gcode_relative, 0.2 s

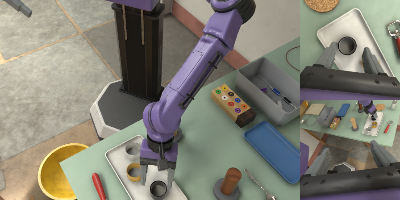R 420 -38 394, 0 82 -58, 99 -9 -12, 94. L 637 395 60, 37 10 -92, 25 -97 0, 62. Camera 969 518 857, -58 -25 -78, -39 92 0

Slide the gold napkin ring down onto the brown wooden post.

T2 G91 G1 X-14.1 Y-35.9 Z8.8 A0.0 B-0.1 C-2.8 S62.2
